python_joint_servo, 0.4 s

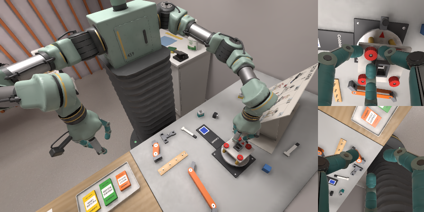R joints 106 67 -100 122 -119 110 18, 398 -336 314, 0 0 -100, -100 0 0, 44, tips 0 -30 146, 26 15 146, -26 15 146. L joints 70 19 -76 58 103 -104 -75, 617 160 121, 0 0 -100, 82 58 0, 27, tips 0 21 146, 19 -11 147, -19 -11 146. Torso joints 440. Base. Camera 742 -256 725, -63 30 -72, 55 82 -14
right.servo_j([1.842, 1.174, -1.741, 2.123, -2.069, 1.925, 0.322])
right.gripper.move(0.044)
right.move_thumb(0.000, -0.030, 0.146)
right.move_index(0.026, 0.015, 0.146)
right.move_middle(-0.026, 0.015, 0.146)
left.servo_j([1.224, 0.332, -1.333, 1.017, 1.796, -1.808, -1.305])
left.gripper.move(0.027)
left.move_thumb(0.000, 0.021, 0.146)
left.move_index(0.019, -0.011, 0.147)
left.move_middle(-0.019, -0.011, 0.146)
torso.move(0.440)
base.move(0.000, 0.000, 0.000)

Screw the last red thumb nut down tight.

right.move_thumb(0.000, -0.031, 0.146)
left.servo_j([1.207, 0.327, -1.327, 1.001, 1.771, -1.781, -1.336])
left.gripper.move(0.018)
left.move_thumb(0.000, 0.016, 0.146)
left.move_index(0.015, -0.009, 0.147)
left.move_middle(-0.015, -0.009, 0.146)
